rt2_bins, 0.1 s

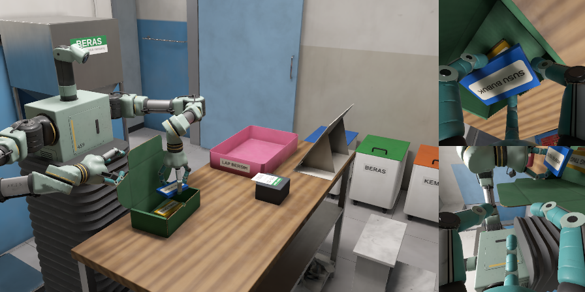R 398 -160 1138, -6 98 -19, -49 -20 -85, 60, tips 0 -38 146, 33 19 147, -33 18 146. L 467 76 962, -1 0 -100, 24 97 0, 70, tips 0 38 146, 40 -22 146, -40 -22 146. Base. Camera 1236 -998 1664, -44 81 -38, 88 48 1

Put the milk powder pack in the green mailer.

0 128 128 128 128 128 128 148 128 128 128 128 128 128 128 128 128 128 126 128 129 128 132 156 128 129 127 128 128 128 128 128 128 128 128 128
